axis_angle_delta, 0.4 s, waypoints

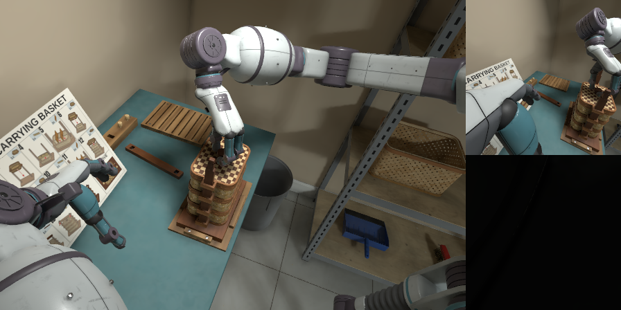R 602 -126 230, 0 1 -100, -71 70 0, 26, tips 19 35 153, 34 82 155, 8 79 154. L 743 134 255, -47 -35 -81, -61 80 0, 119, tips 21 26 145, 30 -142 146, 5 -143 148. Base. Camera 487 456 795, 10 -71 -69, -95 -28 15

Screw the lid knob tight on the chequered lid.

right position: 0.0 -0.1 0.1; rotation: -0.28 0.07 0.96 2.5; gripper: 2.5; thumb: 0.0 0.1 0.0; index: 0.0 -0.1 0.0; middle: 0.0 -0.1 0.0
left position: -0.1 0.0 0.0; thumb: 0.1 0.0 0.0; index: 0.0 0.0 0.0; middle: 0.0 0.1 0.0
base: 0.0 0.0 0.0
